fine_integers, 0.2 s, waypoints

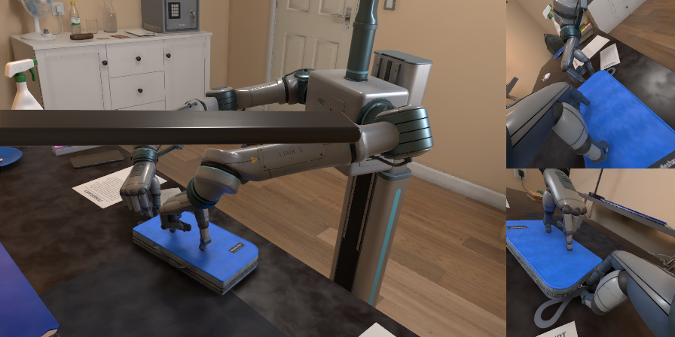R 649 82 772, -18 33 -93, 65 75 14, 0, tips 15 34 122, 16 62 122, 6 36 87, -9 31 78, -18 32 70. L 609 219 800, 0 3 -100, -45 89 2, 48, tips 14 -2 121, 15 -94 121, 7 -36 85, -9 -31 76, -18 -32 69. Camera 818 921 1328, -40 -80 -44, -90 42 6
64930,8177,77152,-9636,-26653,-3626,26,1476,3364,12154,1579,6181,12214,649,3599,8650,-861,3131,7835,-1815,3219,6996,60866,21863,80023,-7229,30484,407,4815,1445,-156,12124,1513,-9353,12135,659,-3589,8496,-902,-3118,7645,-1836,-3166,6866

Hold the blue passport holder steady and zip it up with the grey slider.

65109,8268,76960,-9519,-26513,-2619,0,1501,3430,12162,1579,5880,12114,648,3568,8577,-860,3125,7746,-1787,3270,7076,60808,22093,78595,-7162,30547,50,4803,1537,-124,12173,1527,-9305,12107,661,-3551,8459,-921,-3115,7608,-1754,-3205,6868
